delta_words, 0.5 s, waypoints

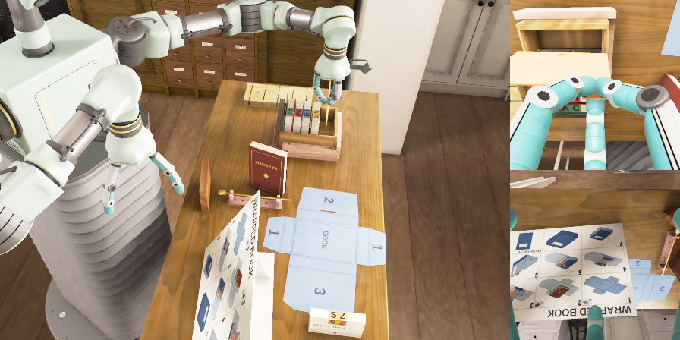R -236 749 685, 0 100 0, 61 0 79, 142, tips 0 -82 147, 71 41 147, -71 41 147. L 207 886 1131, 0 100 0, 36 0 -93, 0, tips 0 8 146, 6 -2 146, -8 -4 147. Base. Camera 1098, 0 72 69, 100 0 0

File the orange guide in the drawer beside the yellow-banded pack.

R away 1 tipaway 0 L down 16 ccw 1t500490494i485507491m517510489 B500500500
